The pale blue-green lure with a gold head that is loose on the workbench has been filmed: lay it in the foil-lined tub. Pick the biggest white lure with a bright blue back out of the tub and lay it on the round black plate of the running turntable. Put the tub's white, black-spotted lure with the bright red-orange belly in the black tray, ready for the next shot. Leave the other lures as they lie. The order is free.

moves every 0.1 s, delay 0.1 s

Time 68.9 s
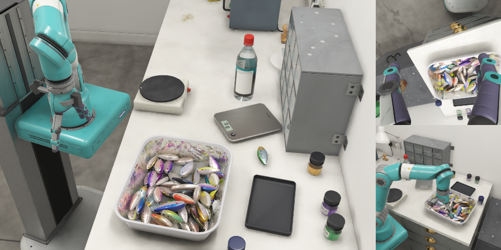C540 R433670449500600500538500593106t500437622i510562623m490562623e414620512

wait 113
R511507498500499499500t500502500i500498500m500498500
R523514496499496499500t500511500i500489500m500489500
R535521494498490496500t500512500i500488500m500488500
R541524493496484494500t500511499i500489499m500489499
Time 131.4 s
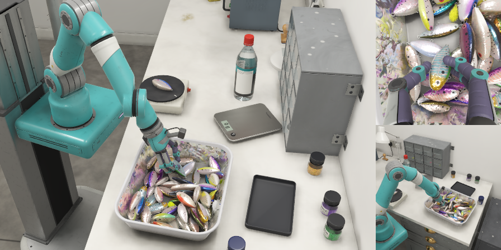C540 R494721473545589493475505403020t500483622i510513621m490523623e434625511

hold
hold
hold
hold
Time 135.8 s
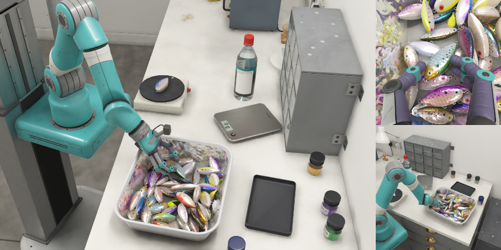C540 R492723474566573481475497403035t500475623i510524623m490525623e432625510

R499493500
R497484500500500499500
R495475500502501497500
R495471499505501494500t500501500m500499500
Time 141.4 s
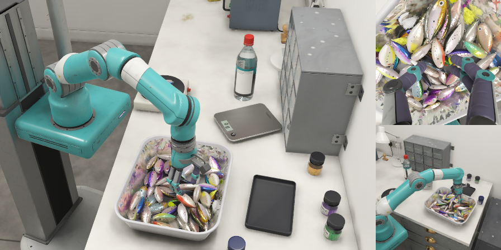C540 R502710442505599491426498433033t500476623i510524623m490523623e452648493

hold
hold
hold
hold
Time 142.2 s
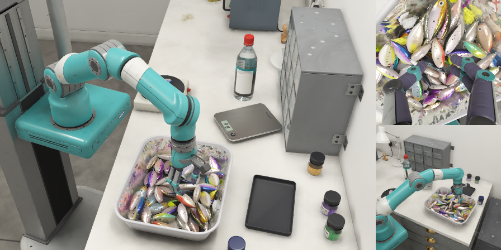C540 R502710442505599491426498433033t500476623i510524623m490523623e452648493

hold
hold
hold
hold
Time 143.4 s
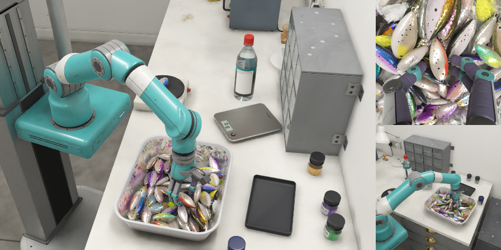C540 R500724444501599487429492430033t500476623i510523623m490523623e453649494

hold
R500501500t500505500i500496501m500495500
Rt500506500
Ri500495500m500495500
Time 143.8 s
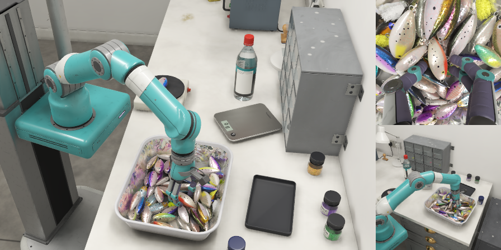C540 R500724444501599487429491430028t500479623i510523624m490520623e453649494

Rt500506500i500494500m500495500
Rt500501500m500495500
Ri500494500m500499500
Ri500493499m500500499
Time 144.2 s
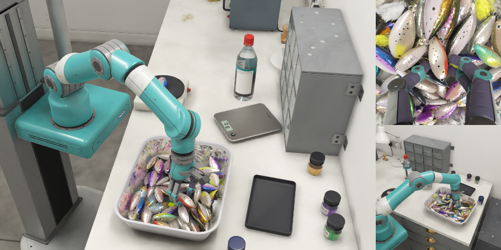C540 R500724444501599487429491430024t500481623i510521624m490517624e453649494

Ri500493499
Ri500493499
hold
Ri500494499
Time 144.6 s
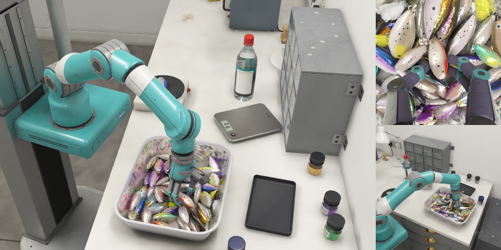C540 R500723444501599487429491430023t500481623i510518624m490518623e453649494

hold
Rt500506498i500497499m500497499
Rt500512496i500493498m500493498
Rt500518493i500489496m500489496
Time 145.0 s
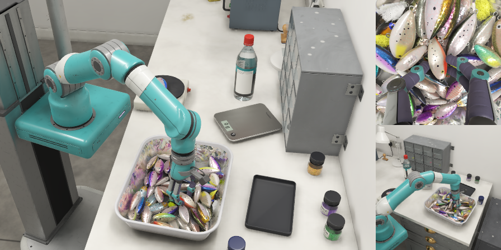C540 R500724444501599487429492430021t500482622i510517623m490517623e453649494

Ri500487495m500488496
Ri500486495
hold
R500500500
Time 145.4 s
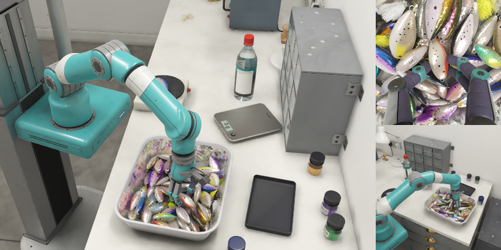C540 R500724444501599487429492430019t500483622i510517623m490517622e453649494

hold
hold
hold
hold
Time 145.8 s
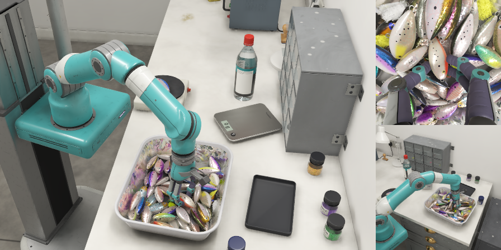C540 R500724444501599487429492430019t500483622i510517623m490517622e453649494

hold
hold
hold
hold
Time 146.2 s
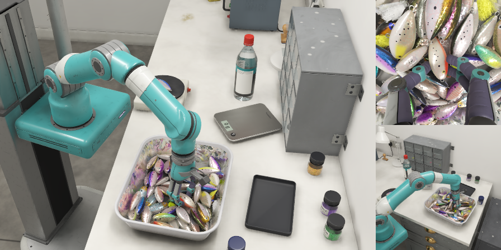C540 R500724444501599487429492430019t500483622i510517623m490517622e453649494

hold
hold
R500500500
hold
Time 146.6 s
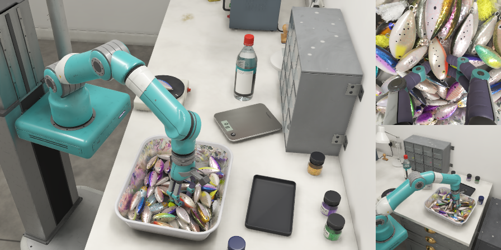C540 R500724444501599487429492430019t500483622i510517623m490517622e453649494

hold
hold
hold
hold
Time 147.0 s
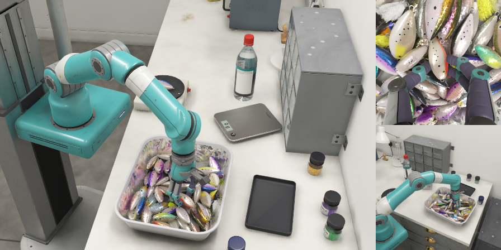C540 R500724444501599487429492430019t500483622i510517623m490517622e453649494

hold
hold
hold
hold
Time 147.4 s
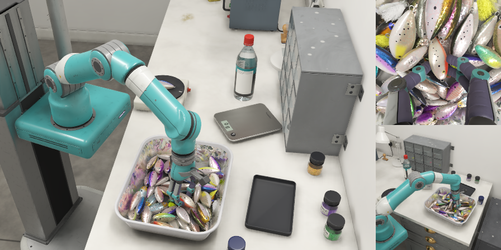C540 R500724444501599487429492430019t500483622i510517623m490517622e453649494

hold
hold
hold
hold
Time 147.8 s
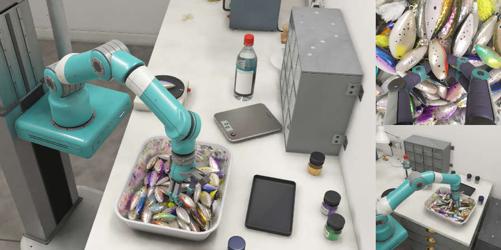C540 R500724444501599487429492430019t500483622i510517623m490517622e453649494

hold
hold
hold
hold
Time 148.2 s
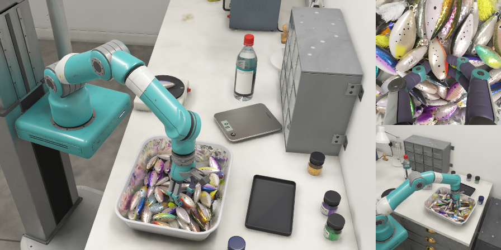C540 R500724444501599487429492430019t500483622i510517623m490517622e453649494

hold
hold
hold
hold
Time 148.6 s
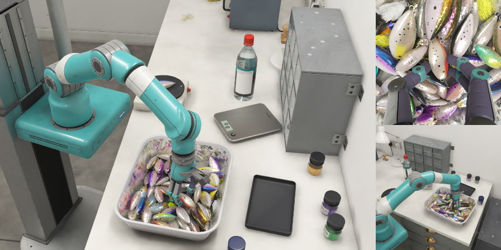C540 R500724444501599487429492430019t500483622i510517623m490517622e453649494

hold
hold
Rt500514494i500485494m500488496
hold
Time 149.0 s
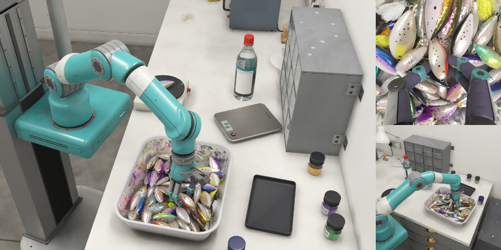C540 R500724444501599487429492430019t500483622i510517623m490517622e453649494

hold
hold
hold
hold
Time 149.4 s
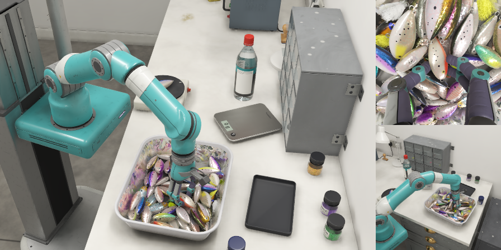C540 R500724444501599487429492430019t500483622i510517623m490517622e453649494

hold
hold
hold
hold
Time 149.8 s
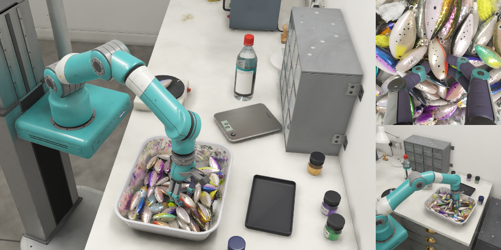C540 R500724444501599487429492430019t500483622i510517623m490517622e453649494

R499499500
R497494502
R494486504
R491473509500499500500
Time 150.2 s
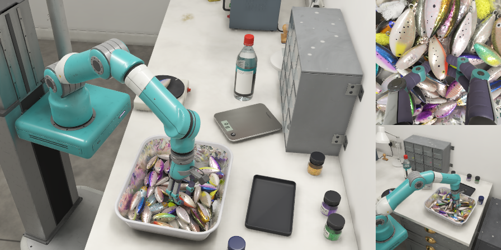C540 R499721445501599487429492430019t500483622i510517623m490517622e452647495

R492463512499498498500
R507461511498495494500
R525466508497492491500
R540476503497490489500
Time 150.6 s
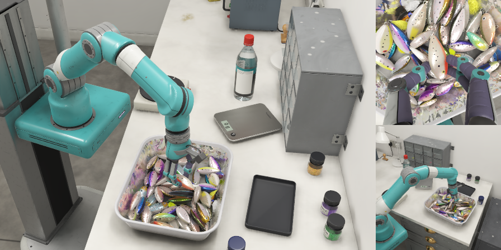C540 R502707449510598484433495426019t500483622i510517623m490517622e448639500

R548486500496490487500
R551494499495489487500
R552500498494489487500
R553505498494489486500
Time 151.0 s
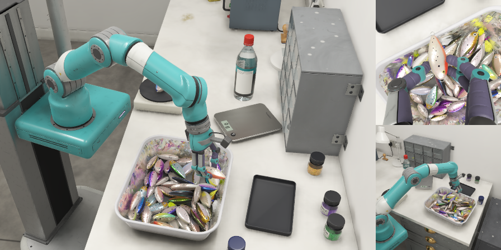C540 R522703449529594481445500416019t500483622i510517623m490517622e454645500

R553509497493490486500
R551514498493490486500
R549520498493490486500
R542529497493491488500
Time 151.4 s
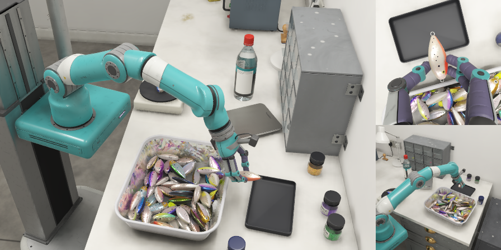C540 R543708448548585478458501409019t500483622i510517623m490517622e462657498

R534536496494493490500
R523537496496496494500
R513533496
R507525497499500498500
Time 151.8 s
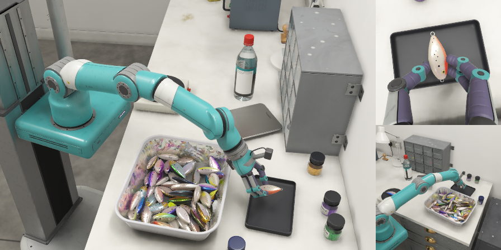C540 R553720447557579477464499407019t500483622i510517623m490517622e466668497

R504516498
R501508499
hold
R500501500
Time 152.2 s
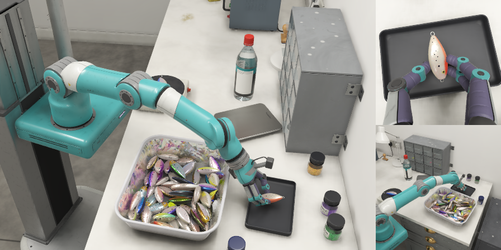C540 R555726446558578477464499407019t500483622i510517623m490517622e468674496

hold
hold
hold
hold
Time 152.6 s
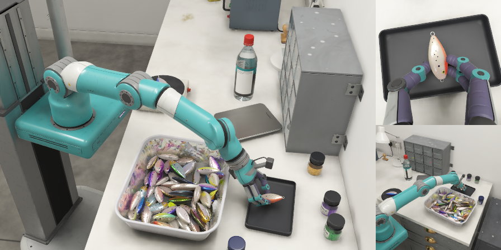C540 R555726446558578477464499407019t500483622i510517623m490517622e468674496

hold
Rt500514495i500485494
hold
hold
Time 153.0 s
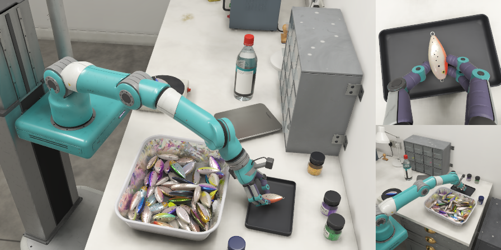C540 R555726446558578477464499407019t500483622i510517623m490516622e468674496

hold
hold
hold
hold
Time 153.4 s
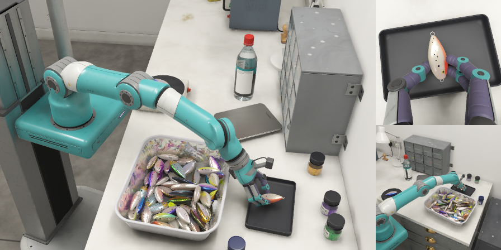C540 R555726446558578477464499407019t500483622i510517623m490516622e468674496

hold
hold
hold
hold
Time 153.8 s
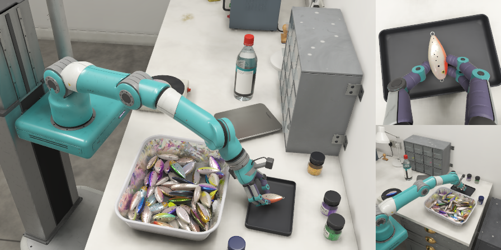C540 R555726446558578477464499407019t500483622i510517623m490516622e468674496

hold
hold
hold
hold
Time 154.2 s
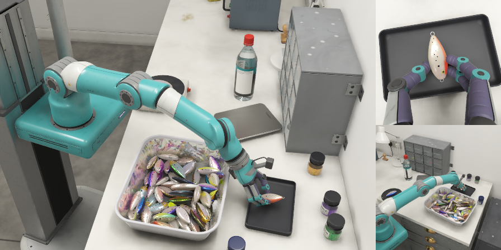C540 R555726446558578477464499407019t500483622i510517623m490516622e468674496

hold
hold
hold
hold
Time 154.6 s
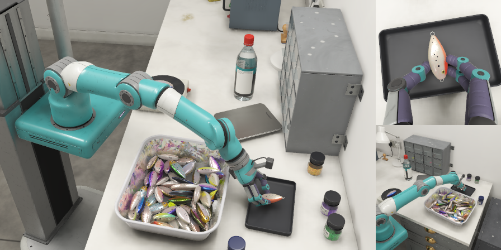C540 R555726446558578477464499407019t500483622i510517623m490516622e468674496

hold
hold
hold
hold
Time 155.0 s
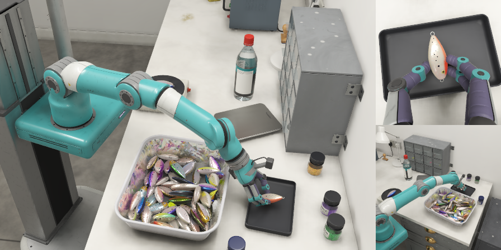C540 R555726446558578477464499407019t500483622i510517623m490516622e468674496

hold
hold
hold
hold
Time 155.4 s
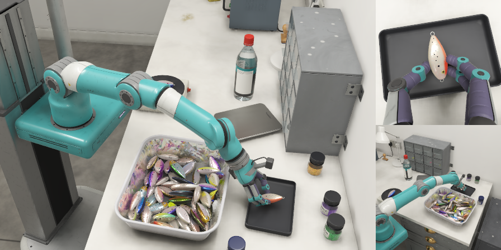C540 R555726446558578477464499407019t500483622i510517623m490516622e468674496

hold
hold
hold
hold
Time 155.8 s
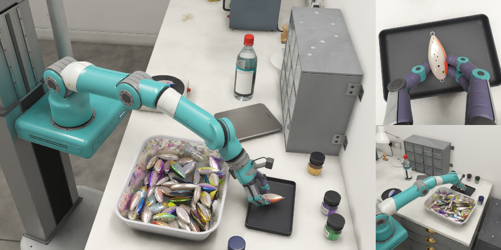C540 R555726446558578477464499407019t500483622i510517623m490516622e468674496

hold
hold
hold
hold
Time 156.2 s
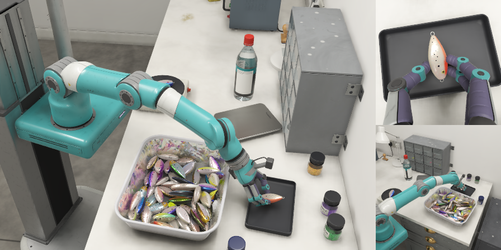C540 R555726446558578477464499407019t500483622i510517623m490516622e468674496

R500503500
R500505500t500510497i500488496m500491497
R500504500t500504499i500496499m500497499
Rt500499500i500501500m500501500
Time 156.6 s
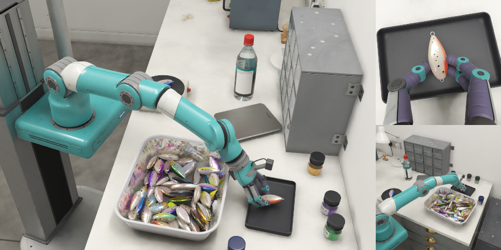C540 R555727446558578477464499407020t500482622i510517623m490516622e468674496

Rt500498500i500503500m500502500
Rt500497500i500504500m500503500
Rt500496500i500505500m500504500
Rt500494500i500505500m500506500
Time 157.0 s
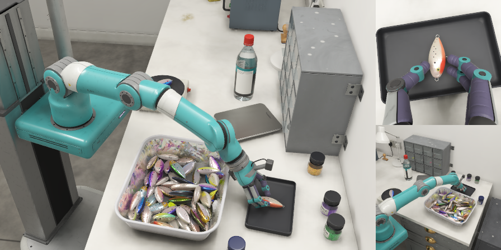C540 R555727446558578477464499407026t500479623i510521623m490519623e468674496

Ri500504500
hold
hold
hold
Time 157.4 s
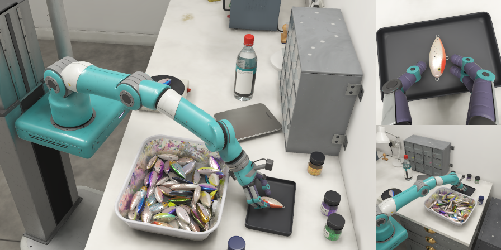C540 R555727446558578477464499407035t500475623i510524623m490524623e468674496

R499494500
R497486501
R495476502
R493469503
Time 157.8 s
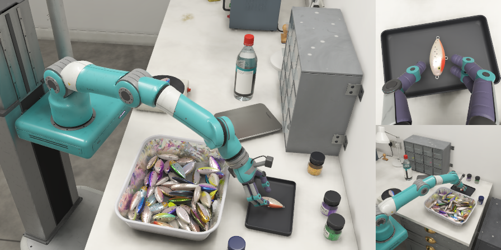C540 R554722447558578477464499407035t500475623i510524623m490524623e467670496

R492465503
R492465503
R494471502
R495478502
